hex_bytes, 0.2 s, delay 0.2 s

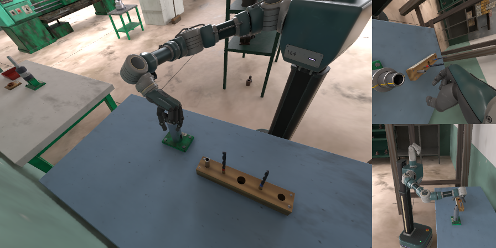R -111 442 379, -8 87 -48, 98 -1 -18, 17, tips 15 24 124, 15 69 125, 6 43 74, -10 40 66, -22 39 60. Base. Camera 1431, -10 75 66, 99 13 0

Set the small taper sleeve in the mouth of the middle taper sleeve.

7CAA168C77FB8147C1D00800800800800800800800800800800800800800800800800800800
